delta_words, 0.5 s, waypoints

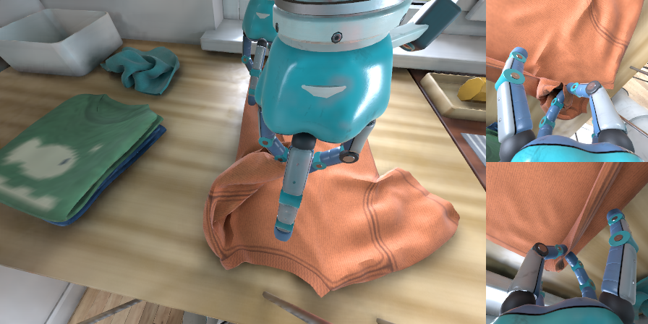R 41 199 341, 0 100 0, -95 0 32, 0, tips 0 -8 121, 76 0 121, 0 5 118, -81 0 120. L 62 162 106, 13 99 -3, 93 -13 -35, 0, tips 0 8 120, 75 0 122, 0 -4 118, -75 0 122. Base. Head 0 56. Camera 241, 0 83 56, 100 0 0

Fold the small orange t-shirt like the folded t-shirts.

R right 12 down 10 near 3 tipaway 0 close 1t500512492i500500500m500485490r497500498 L right 31 down 28 near 7 ccw 1 tipright 1 open 1t500488493i500500500m500515490r500500500 B500500500
